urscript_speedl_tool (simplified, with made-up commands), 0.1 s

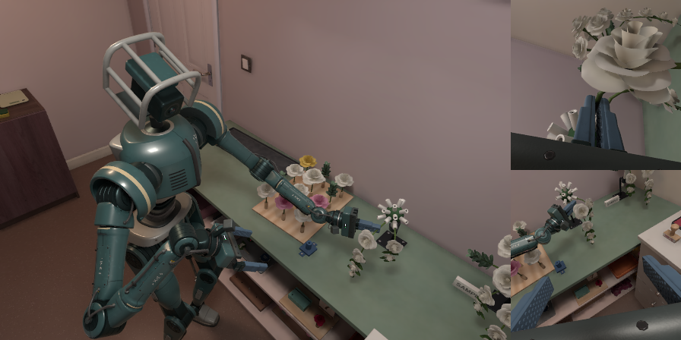R 12 734 595, 81 51 29, 33 0 -94, 110. L 453 905 835, 90 -13 -42, 9 99 -10, 4. Base. Camera 1147, 1 61 79, 100 -2 0

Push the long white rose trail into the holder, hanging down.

right: speedl(in_tool([0.000, 0.000, 0.000, 0.00, 0.00, 0.00]), a=5)
right: rq_move(0)
left: speedl(in_tool([-0.044, -0.003, 0.016, 0.00, 0.00, 0.00]), a=5)
left: rq_move(254)
set_base([0.000, 0.000, 0.00])
